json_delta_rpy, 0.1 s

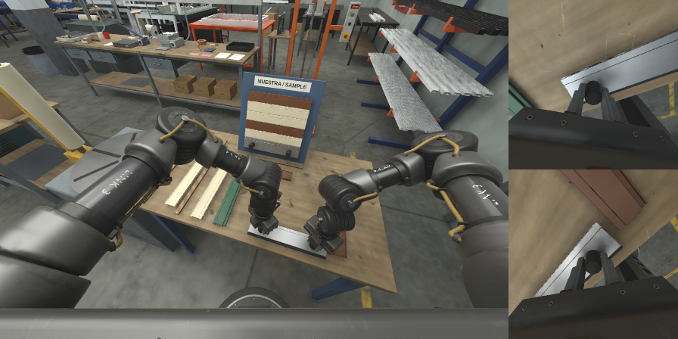R 333 -219 37, 0 0 -100, -80 -59 0, 28. L 394 -29 37, 0 0 -100, -81 -59 0, 28. Base. Head 0 49. Camera 129 0 678, 66 0 -75, 0 -100 0

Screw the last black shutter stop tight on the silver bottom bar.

{"right": {"position": {"x": 0.3, "y": -0.1, "z": -0.2}, "rotation": {"roll": 0.0, "pitch": 0.0, "yaw": -12.5}, "grip": 0.00}, "left": {"rotation": {"roll": 0.1, "pitch": 0.0, "yaw": -12.5}, "grip": 0.00}}
